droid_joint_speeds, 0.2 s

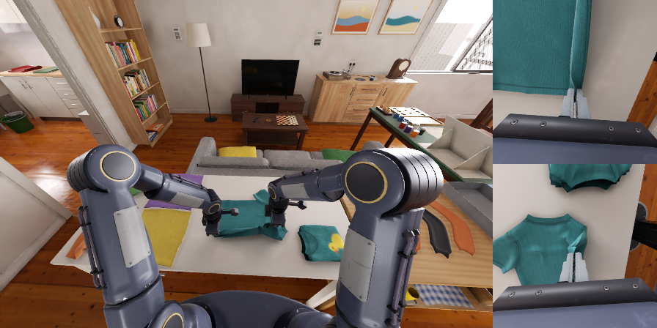R joints -31 37 -15 111 -16 41 118, 412 -91 954, 0 0 -100, -100 -5 0, 2. L joints 2 40 11 118 -50 37 -35, 395 153 892, 0 0 -100, -100 -6 0, 3. Torso joints 574. Base. Camera 57 5 1596, 75 4 -66, 5 -100 0

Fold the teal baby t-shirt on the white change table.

[0.21, 0.20, 0.12, -0.36, -0.04, 0.12, -0.09, 1.00, 0.03, 0.06, 0.01, -0.12, 0.03, 0.04, -0.08, 0.94, 0.006, 0.000, 0.000, 0.00]
